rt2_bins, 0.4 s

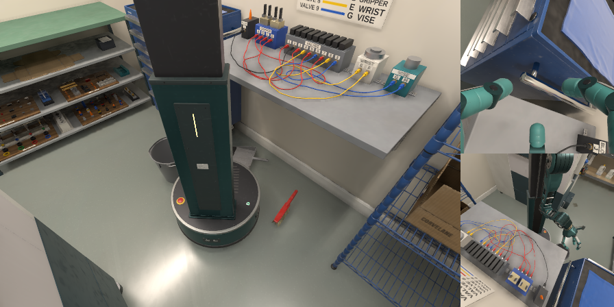R 419 112 1020, 74 21 -65, 54 -75 38, 61, tips 0 -39 153, 34 19 152, -33 19 153. Base. Camera -790 -180 1391, 69 7 -72, 7 -100 -3

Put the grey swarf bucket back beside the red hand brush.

0 111 144 118 129 138 140 150 128 128 128 128 128 128 128 128 128 128 128 128
